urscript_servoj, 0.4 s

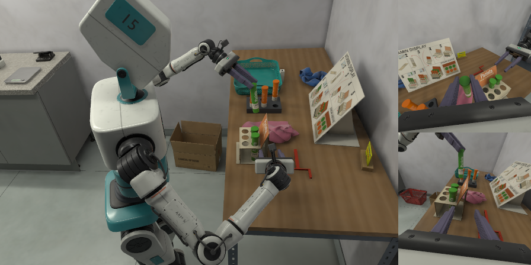R joints 31 38 -28 97 -87 59 -50, 537 -79 123, 30 85 -42, 95 -33 2, 60. L joints 45 54 -21 109 -96 66 -10, 572 211 273, 61 -61 -51, -70 -71 1, 32. Torso joints 387. Base. Camera 120 -895 966, 14 77 -63, 97 -24 -8
servoj([0.5477, 0.6547, -0.4897, 1.6970, -1.5175, 1.0348, -0.8708]) # right
rq_move(135) # right
servoj([0.7784, 0.9500, -0.3613, 1.8943, -1.6811, 1.1492, -0.1734]) # left
rq_move(191) # left
set_torso([0.387])
set_base([0.000, 0.000, 0.0000])

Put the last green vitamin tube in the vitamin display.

servoj([0.7301, 0.8453, -0.4043, 1.8844, -1.5278, 1.1496, -0.4491]) # left
rq_move(254) # left
set_base([0.000, 0.000, -0.0002])
